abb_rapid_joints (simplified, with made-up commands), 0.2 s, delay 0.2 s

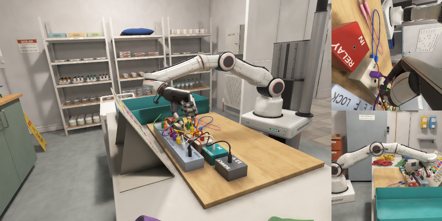R joints 23 56 50 -72 -153 54, 682 -57 89, 32 68 -66, -90 43 1, 6, tips 21 47 177, 22 86 178, 9 62 105, -14 57 94, -30 56 84. Torso joints 390. Base. Camera 1194 536 388, -53 -80 -29, -82 57 -6
MoveAbsJ [22.6,55.6,49.7,-71.6,-152.9,54.3], v10, fine, tool0;
g_MoveTo 5.8;
Set_thumb [21.4,46.7,176.5];
Set_index [22.3,85.9,177.7];
Set_middle [9.0,61.7,105.3];
Set_ring [-13.9,57.3,93.8];
Set_little [-29.9,55.7,84.4];
Set_torso [390.1];
Set_base [0.0,0.0,0.0];

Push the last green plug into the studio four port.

MoveAbsJ [22.0,55.1,49.7,-74.0,-151.4,54.0], v50, fine, tool0;
g_MoveTo 0.0;
Set_thumb [22.0,53.2,174.6];
Set_index [22.8,80.9,176.2];
Set_middle [9.0,61.7,102.3];
Set_ring [-13.9,57.3,91.3];
Set_little [-29.9,55.7,81.9];
Set_base [-0.1,0.0,0.0];
